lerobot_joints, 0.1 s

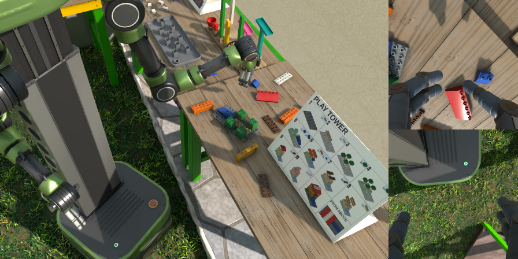R joints 1 -45 112 -1 -107 -2, 72 -221 645, 0 0 -100, 100 0 0, 126, tips 0 -75 146, 12 74 147, -12 74 147. L joints 53 9 104 -26 -83 -141, 328 633 842, 0 -1 -100, -11 99 -1, 30, tips 0 23 144, 12 -24 146, -12 -24 146. Torso joints 587. Base. Camera 823 -417 1942, -37 50 -79, 80 60 0
{"right_j1.pos": 1.5, "right_j2.pos": -44.8, "right_j3.pos": 111.7, "right_j4.pos": -0.9, "right_j5.pos": -107.0, "right_j6.pos": -1.5, "right_grip.pos": 100, "right_thumb_x.pos": 0.0, "right_thumb_y.pos": -74.9, "right_thumb_z.pos": 145.6, "right_index_x.pos": 11.5, "right_index_y.pos": 73.7, "right_index_z.pos": 146.7, "right_middle_x.pos": -11.5, "right_middle_y.pos": 73.7, "right_middle_z.pos": 146.7, "left_j1.pos": 53.3, "left_j2.pos": 9.4, "left_j3.pos": 103.9, "left_j4.pos": -26.0, "left_j5.pos": -83.1, "left_j6.pos": -140.6, "left_grip.pos": 23, "left_thumb_x.pos": 0.0, "left_thumb_y.pos": 22.8, "left_thumb_z.pos": 143.8, "left_index_x.pos": 11.5, "left_index_y.pos": -23.8, "left_index_z.pos": 145.6, "left_middle_x.pos": -11.5, "left_middle_y.pos": -24.0, "left_middle_z.pos": 145.8, "t1.pos": 587.2, "forward.pos": 0.0, "left.pos": 0.0, "turn_left.pos": 0.0}

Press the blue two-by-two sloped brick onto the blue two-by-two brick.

{"right_j1.pos": 1.5, "right_j2.pos": -44.7, "right_j3.pos": 111.7, "right_j4.pos": -0.9, "right_j5.pos": -107.0, "right_j6.pos": -1.5, "right_grip.pos": 100, "right_thumb_x.pos": 0.0, "right_thumb_y.pos": -74.8, "right_thumb_z.pos": 145.6, "right_index_x.pos": 11.5, "right_index_y.pos": 73.6, "right_index_z.pos": 146.8, "right_middle_x.pos": -11.5, "right_middle_y.pos": 73.6, "right_middle_z.pos": 146.7, "left_j1.pos": 55.8, "left_j2.pos": 17.1, "left_j3.pos": 92.7, "left_j4.pos": -28.1, "left_j5.pos": -80.9, "left_j6.pos": -136.4, "left_grip.pos": 30, "left_thumb_x.pos": 0.0, "left_thumb_y.pos": 27.8, "left_thumb_z.pos": 145.7, "left_index_x.pos": 11.5, "left_index_y.pos": -26.7, "left_index_z.pos": 146.4, "left_middle_x.pos": -11.5, "left_middle_y.pos": -26.9, "left_middle_z.pos": 146.6, "t1.pos": 587.2, "forward.pos": 0.1, "left.pos": 0.1, "turn_left.pos": 0.0}
